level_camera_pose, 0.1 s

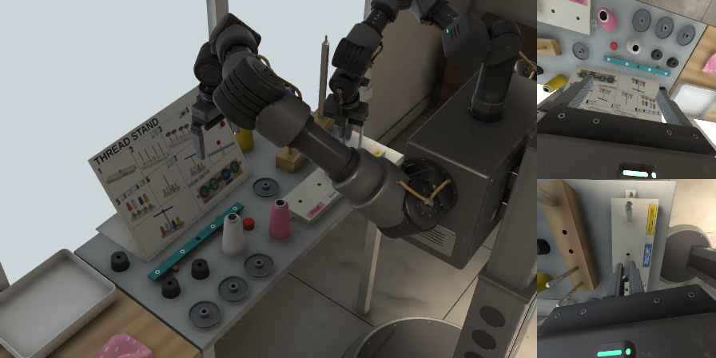R 210 1177 1459, 7 98 16, 91 0 -42, 9. L -116 989 1205, 0 100 0, -63 0 -78, 110. Camera 1309, 0 68 74, 100 0 0
R552794615507598516591500458009 L471747551500600500437500422110

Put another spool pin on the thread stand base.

R553795615507598516591500458000
